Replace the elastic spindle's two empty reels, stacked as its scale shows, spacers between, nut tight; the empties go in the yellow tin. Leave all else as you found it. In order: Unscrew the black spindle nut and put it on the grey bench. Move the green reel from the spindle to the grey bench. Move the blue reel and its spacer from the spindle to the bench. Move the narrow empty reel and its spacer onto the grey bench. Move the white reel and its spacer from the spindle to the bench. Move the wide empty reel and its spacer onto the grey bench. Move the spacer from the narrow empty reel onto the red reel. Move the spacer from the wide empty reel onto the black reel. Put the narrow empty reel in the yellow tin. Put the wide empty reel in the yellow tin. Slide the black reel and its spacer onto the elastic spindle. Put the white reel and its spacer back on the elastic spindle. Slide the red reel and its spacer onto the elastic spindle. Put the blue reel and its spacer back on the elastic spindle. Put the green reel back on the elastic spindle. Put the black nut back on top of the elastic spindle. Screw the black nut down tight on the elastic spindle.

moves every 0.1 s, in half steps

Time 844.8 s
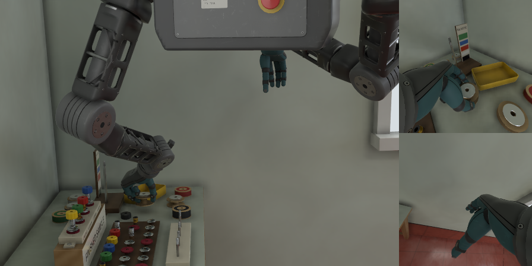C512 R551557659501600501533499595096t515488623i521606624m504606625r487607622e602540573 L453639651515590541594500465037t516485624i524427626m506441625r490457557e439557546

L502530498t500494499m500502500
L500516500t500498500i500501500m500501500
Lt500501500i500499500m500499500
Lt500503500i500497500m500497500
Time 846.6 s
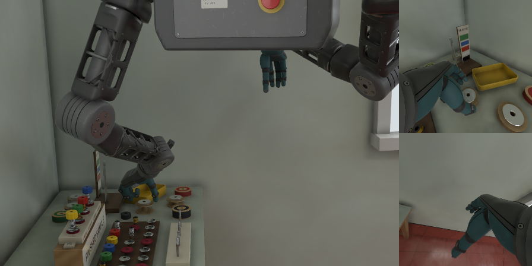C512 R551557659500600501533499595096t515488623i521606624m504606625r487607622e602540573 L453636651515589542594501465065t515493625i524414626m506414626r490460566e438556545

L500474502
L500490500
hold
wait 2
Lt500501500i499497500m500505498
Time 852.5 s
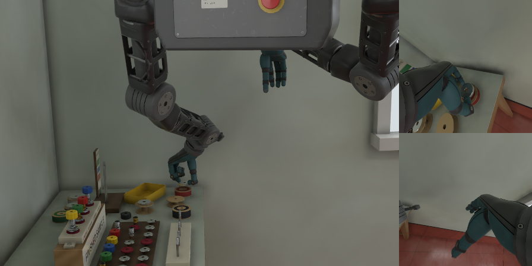C512 R551557659501600501533499595096t515488623i521606624m504606625r487607622e602540573 L482640688500600500579500439020t517478607i517431608m506455564r490458557e469554596

hold
L496508498
L491518495
L491520493
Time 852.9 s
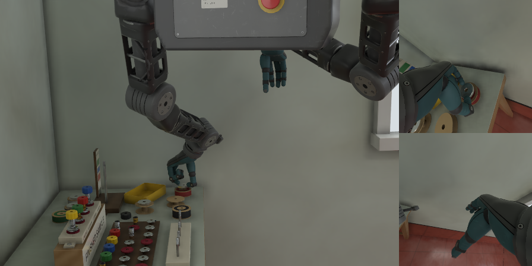C512 R551557659501600501533499595096t515488623i521606624m504606625r487607622e602540573 L481642688500600500579500439020t517478607i517431608m506455564r490458557e469554596

L494516497
L498510500
hold
hold
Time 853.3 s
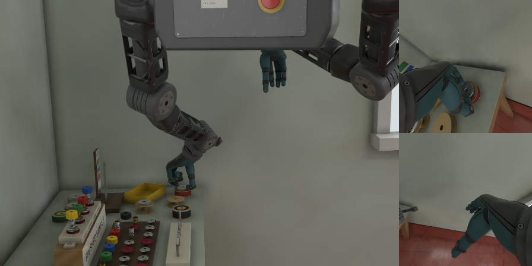C512 R551557659501600501533499595096t515488623i521606624m504606625r487607622e602540573 L480644688500600500579500439020t517478607i517431608m506455564r490458557e469554597

Lt499497498i500503499
Lt500499500i500501500
Lt500501500i500499500
L500502498t500504500i500497500
Lt498506500i499494500
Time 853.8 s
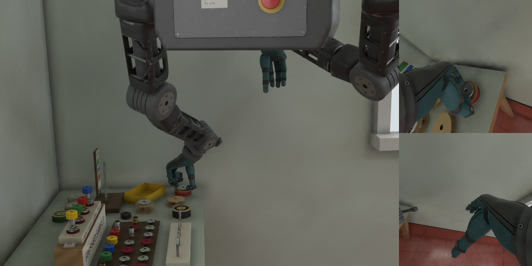C512 R551557659501600501533499595096t515488623i521606624m504606625r487607622e602540573 L480644688500600500579500439024t517481607i517429608m506455564r490458557e469554597

Lt499504500m500500501
Lt500501500m500501505r500501504
Lt501499499m500500506r500501505
Lm500500506r500502506
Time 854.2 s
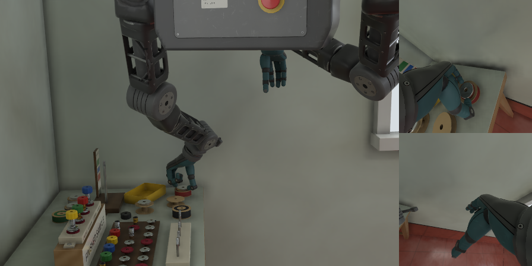C512 R551557659501600501533499595096t515488623i521606624m504606625r487607622e602540573 L480644688500600500579500439028t516483607i516425608m506456569r490459561e469554597

Lm500500505r500501505
hold
hold
L491478491
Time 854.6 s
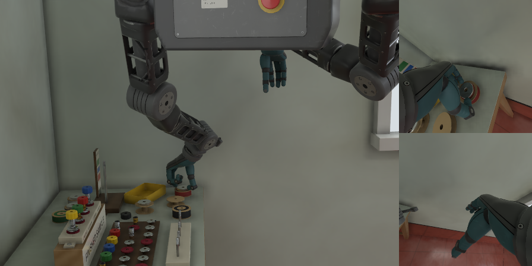C512 R551557659501600501533499595096t515488623i521606624m504606625r487607622e602540573 L480644687500600500579500439027t517482606i516425608m506456574r490460565e469554597

L481458475500498500500e449518461
L456462448500490500500
L441480424500480500500m500500501
L431494408498474498500
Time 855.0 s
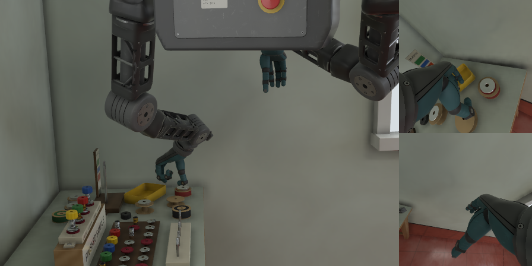C512 R551557659500600501533499595096t515488623i521606624m504606625r487607622e602540573 L473637678500600501583500444027t517482606i516425607m506456574r490460566e458558585

L429502406498470500500
L427506408500470500500
L433508413500474500500
L443508428500484502500e461496445
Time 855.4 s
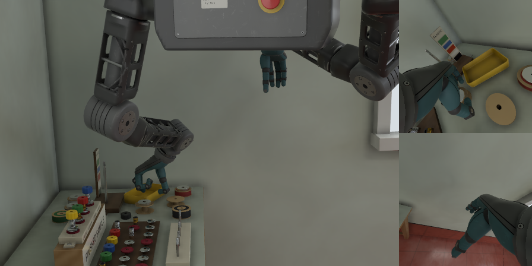C512 R551557659500600501533499595096t515488623i521606624m504606625r487607622e602540573 L457638656501600500593500463027t517482606i516425607m506456575r490460566e448560568

L460508448500492502500
L479506473
hold
hold
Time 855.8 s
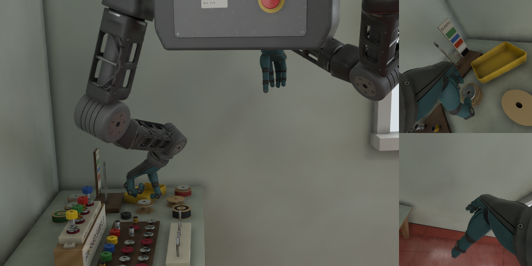C512 R551557659501600501533499595096t515488623i521606624m504606625r487607622e602540573 L453639651500600501594500465027t517482606i516425607m506456575r490460566e444559563

hold
L500516502
L502528502t500495500i501505500
L502522502
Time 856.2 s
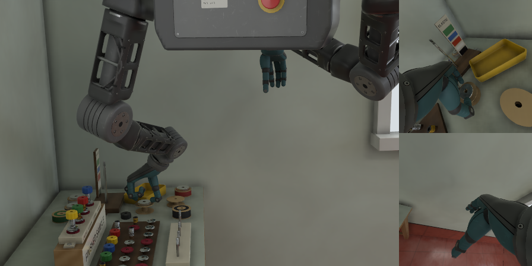C512 R551557659501600501533499595096t515488623i521606624m504606625r487607622e602540573 L453642652500600500594500465024t517480606i517427608m506456575r490460566e445560564

Li500505500
Lt500498500i500505500
L500500500i500505500
Lt500502500i500501500m500500499
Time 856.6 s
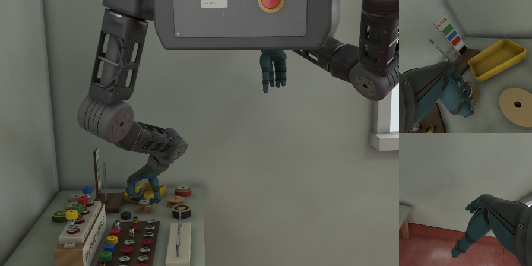C512 R551557659501600501533499595096t515488623i521606624m504606625r487607622e602540573 L453643652500600500594500465020t516479607i517431608m506456574r490460566e446560564

Lt500498499i500502499m500500497r500500498
Lr500500497
Lt501495499i501504499m500500497
Lm500500497r500500497
Lm500500497r500500497
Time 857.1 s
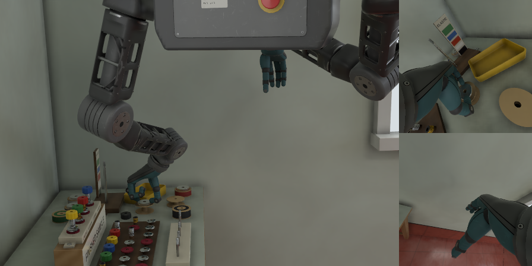C512 R551557659501600501533499595096t515488623i521606624m504606625r487607622e602540573 L453643652500600500594500465020t517478607i517431608m506456570r490460562e446560564

Li501505498m500500497
Lm500500497r500499497
L500500500
L500494500t499497498m500500497
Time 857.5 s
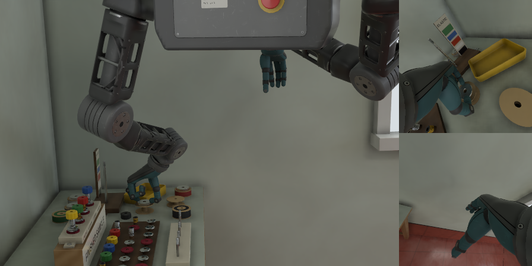C512 R551557659501600501533499595096t515488623i521606624m504606625r487607622e602540573 L453642652500600500594500465020t517478607i518431608m506456567r490459559e446560564

L502484498m500499498r500499499
L517476492
L536474485
L566480474
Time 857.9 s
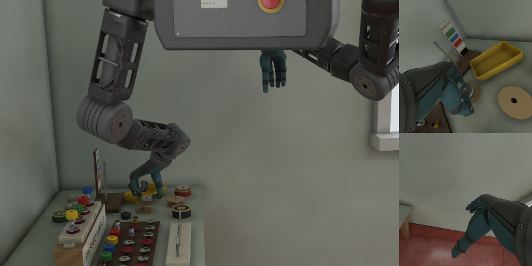C512 R551557659501600501533499595096t515488623i521606624m504606625r487607622e602540573 L457638650500600500594500465020t517477607i518430608m506455565r490458558e446560562

L585488463e530510484
L594498458e536512487
L590504459e540510489
L575506469e528506500
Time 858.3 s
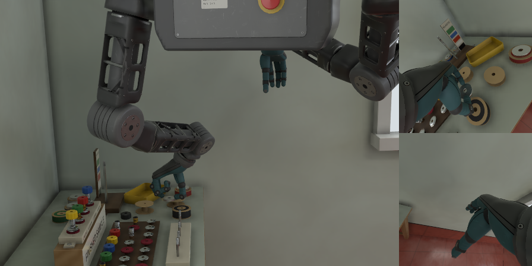C512 R551557659501600501533499595096t515488623i521606624m504606625r487607622e602540573 L475637642500600500594500465020t517477607i518430608m506455565r490458558e453562559

L553506479e511502509
L526504489e501500510
hold
L500502498498500498500
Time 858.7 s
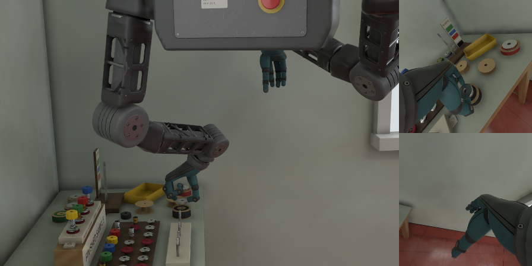C512 R551557659501600501533499595096t515488623i521606624m504606625r487607622e602540573 L482638639500600500594501465020t517477607i518430608m506455565r490458558e455562560

hold
hold
L498510502
L498520504
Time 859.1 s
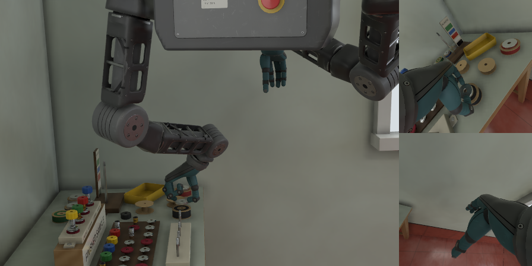C512 R551557659501600501533499595096t515488623i521606624m504606625r487607622e602540573 L482639639500600500594499465020t517477607i518430608m506455565r490458558e455562560

L498522502
L500518500
L500510500
hold
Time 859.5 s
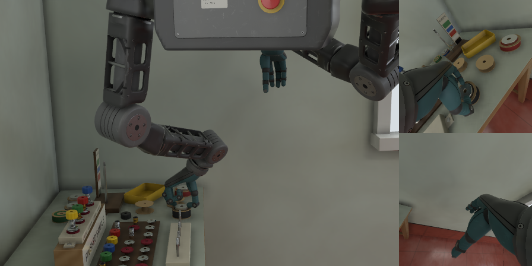C512 R551557659501600501533499595096t515488623i521606624m504606625r487607622e602540573 L482643640500600500594500465020t517478607i518430608m506455565r490458558e456562561

hold
Lt500498499i500504499
Lt500499500i500502500
Lt500501500i500499500
Lt500504500i500497500
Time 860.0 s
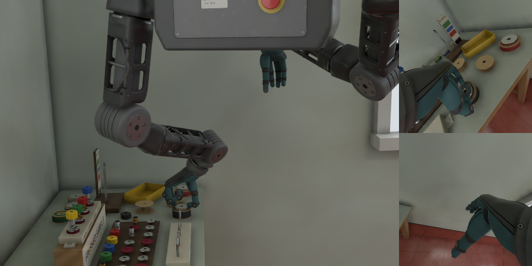C512 R551557659501600501533499595096t515488623i521606624m504606625r487607622e602540573 L482643640500600500594500465020t517478607i517430608m506455565r490458558e456562561

Lt499505500i500495500
Li499495500m500501502r500501502
Lm500501505r500501505
Lm500500506r500501506
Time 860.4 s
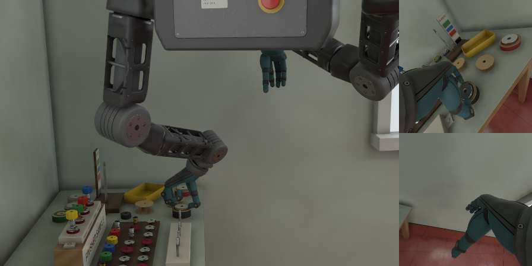C512 R551557659501600501533499595096t515488623i521606624m504606625r487607622e602540573 L482643640500600500594499465027t516483607i517425608m506456567r490459560e456562561

Lt500499500m500500506r500501505
Lm500500504r500501503
Lm500501503r500500502
hold
Lm500500501
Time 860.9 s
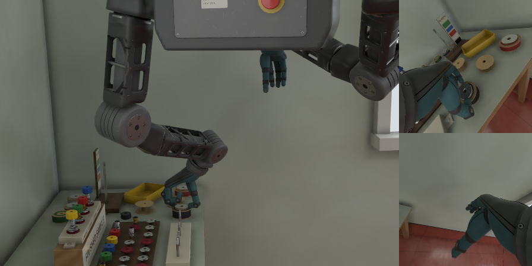C512 R551557659501600501533499595096t515488623i521606624m504606625r487607622e602540573 L482643640501600500594499465027t516482607i516424608m506457574r490460565e456562561

L500496500
L500478500
L498460500
L498454500
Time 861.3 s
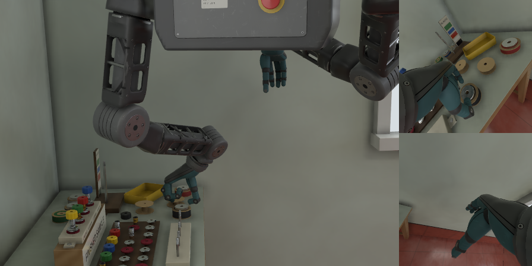C512 R551557659501600501533499595096t515488623i521606624m504606625r487607622e602540573 L482639640501600500594499465027t516482607i516424608m506456574r490460566e454562560

L500460500
L502476500
L500492502
hold
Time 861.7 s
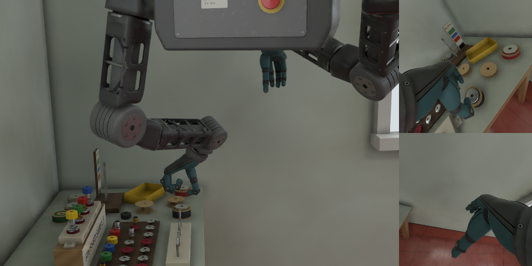C512 R551557659501600501533499595096t515488623i521606624m504606625r487607622e602540573 L482633640501600500594499465027t516482607i516424608m506456574r490460566e453562559

hold
hold
Lt501502503i500497505m500500504
Lt502509512i501487514m499495522
Lt501520516i502477516m498472544
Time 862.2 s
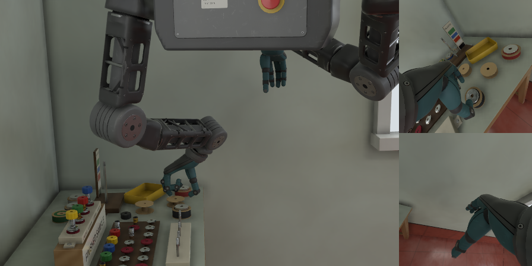C512 R551557659501600501533499595096t515488623i521606624m504606625r487607622e602540573 L482633640501600500594499465032t517485612i516419615m506457582r490460566e453562559

Lt498526511i504476509m499448543
Lt498521504i506488503m501445526
Lt500511500i505497501m502466506
Lt499504500i503498500m501484500
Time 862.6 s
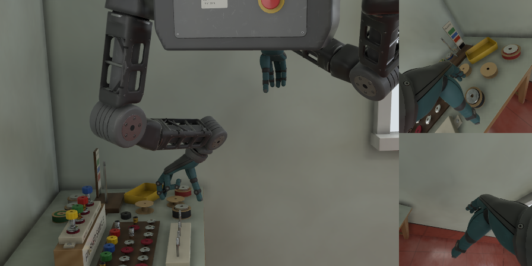C512 R551557659501600501533499595096t515488623i521606624m504606625r487607622e602540573 L482633640501600500594499465096t516512623i523396625m506398625r490460566e453562559

hold
L500500502t499495501i501506500m500507500
L495500520504500499500t500486502i500512501m500512500
L491502537510500497500t500485501i500512500m500512500
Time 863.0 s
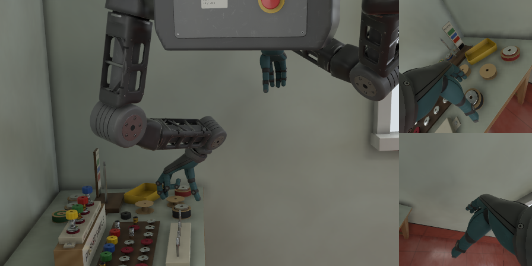C512 R551557659501600501533499595096t515488623i521606624m504606625r487607622e602540573 L481633642501600502594500465085t515505624i523405626m506404625r490460566e453562560

L486504547519500494500i500510500m501511500
L486506547528500489500i500504500m501505500e479494503
L486508543532500488500i500503500m500504500e476494499
L487508541532500488500t500498498i500502500
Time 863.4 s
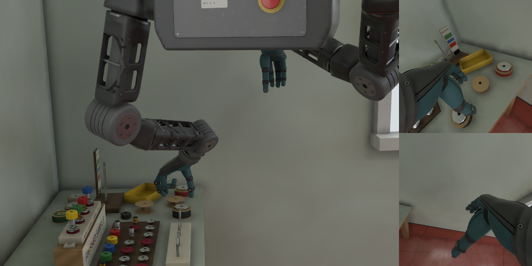C512 R551557659501600501533499595096t515488623i521606624m504606625r487607622e602540573 L479634653508597521594500465069t515496625i523412625m506412625r490460566e450561561

L486510543532500488500t500501500i500504500m500504500
L488510545530500488500t500498500i500501500m500501500
L488510543521500493500
L491510539513500496500
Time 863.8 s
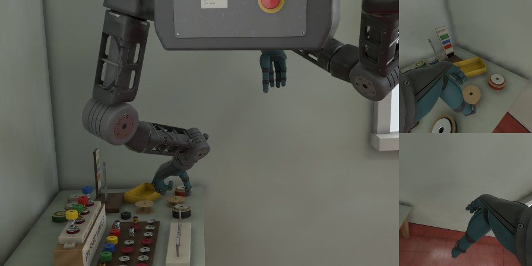C512 R551557659501600501533499595096t515488623i521606624m504606625r487607622e602540573 L476636662514591538594500465066t515494624i523414625m506413625r490460566e449561562

L495506524
L497502508
hold
hold
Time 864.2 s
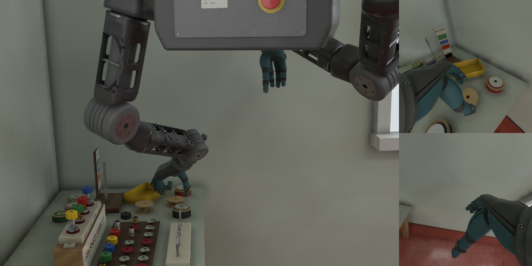C512 R551557659501600501533499595096t515488623i521606624m504606625r487607622e602540573 L476637664515591539594500465065t515493624i523413625m506413625r490460566e449561564

L500518500
L500534498
L501538496
L500528498
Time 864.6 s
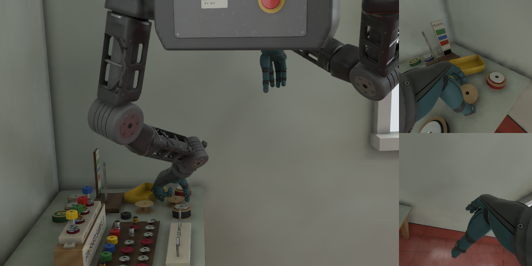C512 R551557659501600501533499595096t515488623i521606624m504606625r487607622e602540573 L476643664515591539594500465065t515493624i523413625m506413625r490460566e451561565

L500516500
hold
hold
Lt500495500i500505500m500505500
hold
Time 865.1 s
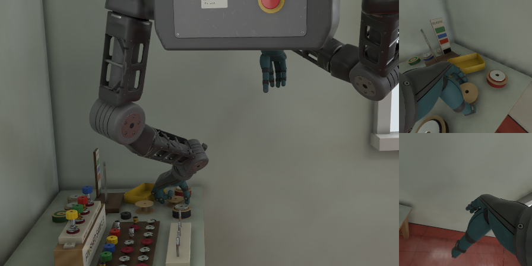C512 R551557659501600501533499595096t515488623i521606624m504606625r487607622e602540573 L476644664514591539594500465064t515492624i523414625m506414625r490460566e452561565

Lt500495500i500505500m500505500
Lt500496500i500505500m500505500
Lt500496500i500505500m500505500
Lt500496500i500505500m500505500
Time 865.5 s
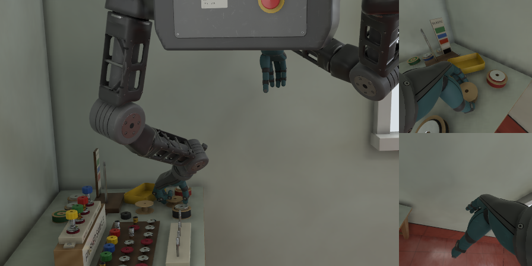C512 R551557659501600501533499595096t515488623i521606624m504606625r487607622e602540573 L476644664514591539594500465051t515487624i523421625m506420625r490460566e452561565

Lt500496500i500505500m500505500
Lt500501500i500499500m500505500
Li500499500m500505500
Lm500505500
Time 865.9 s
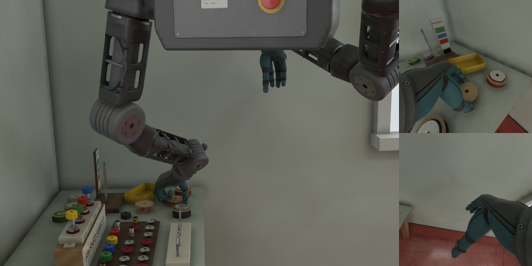C512 R551557659501600501533499595096t515488623i521606624m504606625r487607622e602540573 L476644664515591539594500465048t515487625i524422626m507425625r490460566e452561565

Lm500505500
Lm500505500
Lt500498500i500501500m499500500
Lt500493499i500503499m500501499r500500499
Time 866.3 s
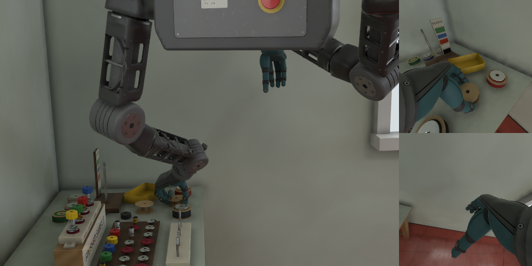C512 R551557659501600501533499595096t515488623i521606624m504606625r487607622e602540573 L476644664514591539594500465047t515488624i524422626m506430625r490460566e452561565

Lt500491499i500504499m500502499r500500497
Lt500491499i500504499m500504499
Lt500493500r500500497
Lm500505499r500500497
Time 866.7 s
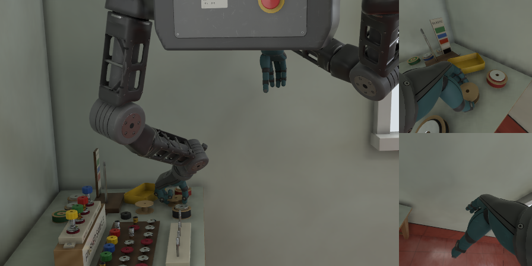C512 R551557659501600501533499595096t515488623i521606624m504606625r487607622e602540573 L476644664515591539594500465043t515484624i524424625m506429625r490460563e452561565

hold
L498496500r500500497
L496478501
L490460503500498502500e478496495
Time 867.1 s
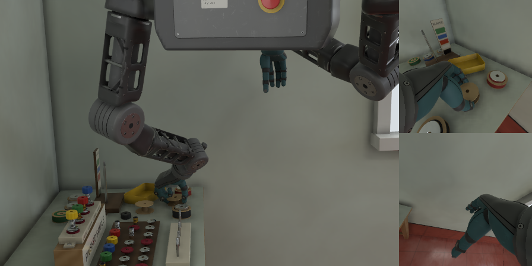C512 R551557659501600501533499595096t515488623i521606624m504606625r487607622e602540573 L475643664515591539594500465042t515484624i524424625m507431625r490459559e451561565

L479454507499486506500i499504500m500503499r500499499
L472458513501474510500
L470466516500468512500
L470478514500468514500r500499499
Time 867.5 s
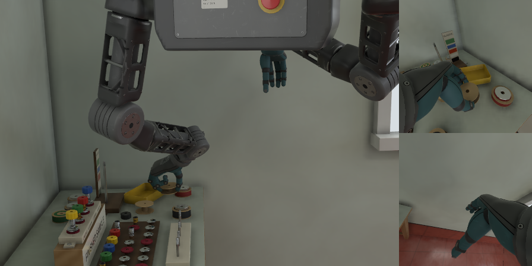C512 R551557659501600501533499595096t515488623i521606624m504606625r487607622e602540573 L471634666505591541597505477042t515484624i523424625m507431625r490459558e452561566

L466484516500466514500
L470488514498466514500
L470490514498466514500
L468492514500466516500e525492554
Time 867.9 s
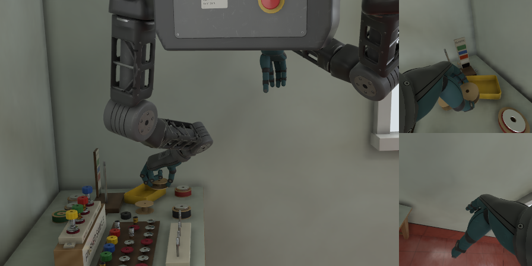C512 R551557659501600501533499595096t515488623i521606624m504606625r487607622e602540573 L463631669487591539599514501042t515484624i523424625m507431625r490458557e460562573

L466494516500466516500e516486563
L461494519500468514500e520484563
L459500521500468514500
L459506519500470512500
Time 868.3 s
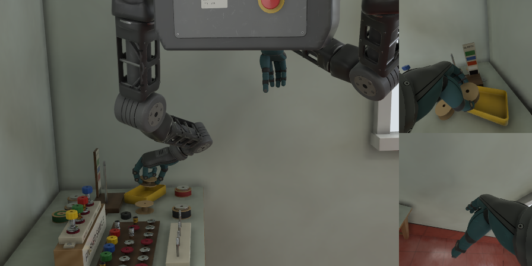C512 R551557659501600501533499595096t515488623i521606624m504606625r487607622e602540573 L453630672466588533593526527042t515484624i523424625m507431625r490458557e464558586

L461512517499478508500
L468518512499490504500
L481514506500496502500
L494506501
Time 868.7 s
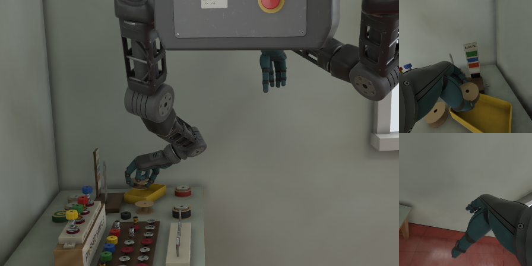C512 R551557659501600501533499595096t515488623i521606624m504606625r487607622e602540573 L446633675459587528588530537042t515484624i523424625m507431625r490458557e468555595

hold
hold
L500502498494504499500
L500504498490508497500
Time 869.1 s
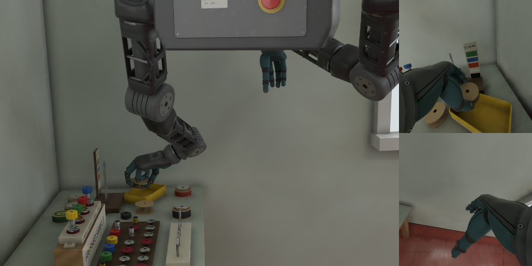C512 R551557659501600501533499595096t515488623i521606624m504606625r487607622e602540573 L447633675460587527589530536042t515484624i523424625m507431625r490458557e468555595

L498504498488510496500
L498502498486510496500
L498504500486510496500
L498506500488510496500
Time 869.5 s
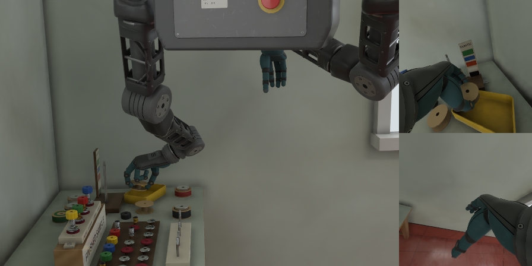C512 R551557659501600501533499595096t515488623i521606624m504606625r487607622e602540573 L447634674464591522592530526042t515484624i523424625m507431625r490458557e466555593

L498518498492506497500
L500528498t500495500i500502500m499502500
L502522500t500498500i500501500m500501500
Lt500501500i500499500m500499500
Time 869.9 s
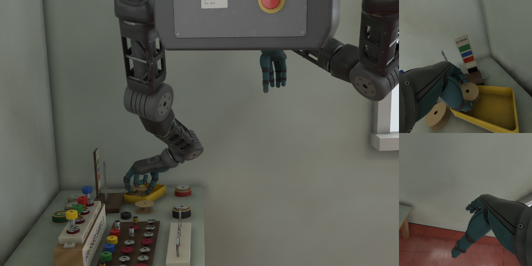C512 R551557659501600501533499595096t515488623i521606624m504606625r487607622e602540573 L446638674466592520593530523043t515484625i523423625m506430625r490458557e468554595

Lt500503500i500497500m501497500
Lt500505500i500495500m500495500
Lt500510500i500491500m500485500r500501504
Lt500505500i500494500m500487500r500501505
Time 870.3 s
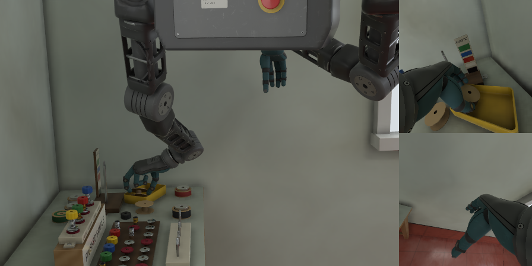C512 R551557659501600501533499595096t515488623i521606624m504606625r487607622e602540573 L446638674466592520593530523055t515490625i523418626m507423625r490458558e468554595

Li500497500m500492500r500501506
Lt500499500r500501505
hold
Lt500499500
